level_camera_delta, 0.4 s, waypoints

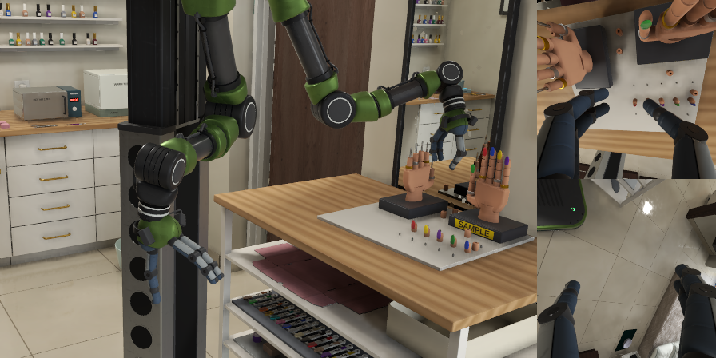R -140 534 1143, 46 87 -19, 80 -50 -33, 126, tips 0 -75 146, 12 74 147, -12 74 147. L 523 426 1810, -7 99 14, 43 16 -89, 46, tips 0 32 145, 12 -32 147, -12 -31 147. Base. Camera 637, 1 27 96, 100 -4 0

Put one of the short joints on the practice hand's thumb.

R500500500 L539590431498503499491t500497499i500504499m500503499 B500500500
